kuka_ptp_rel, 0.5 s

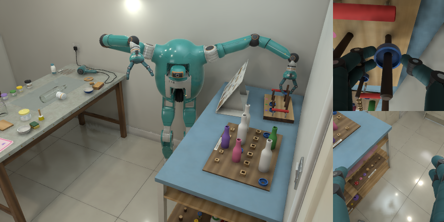R joints 115 88 -74 119 -95 59 -46, 532 -201 349, 72 27 -64, 35 -94 0, 126, tips 0 -75 146, 12 74 147, -12 74 147. L joints 92 126 -121 61 -35 66 14, 183 781 106, 30 -6 -95, 20 98 0, 36, tips 0 27 146, 12 -27 147, -12 -26 147. Torso joints 467. Base. Camera 2071 135 1037, -85 -10 -51, -11 99 -1

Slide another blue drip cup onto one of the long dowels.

R: PTP_REL {A1 0.02, A2 0.04, A3 0.01, A4 0.05, A5 0.01, A6 0.01, A7 0.02}
L: PTP_REL {A1 6.07, A2 -2.79, A3 -16.04, A4 -0.99, A5 11.95, A6 -6.91, A7 -9.02}
L: GRIP(21.4)
L: SET_thumb({thumb_x 0.0, thumb_y -2.8, thumb_z -0.6})
L: SET_index({index_x 0.0, index_y 1.4, index_z -0.3})
L: SET_middle({middle_x 0.0, middle_y 1.3, middle_z -0.2})
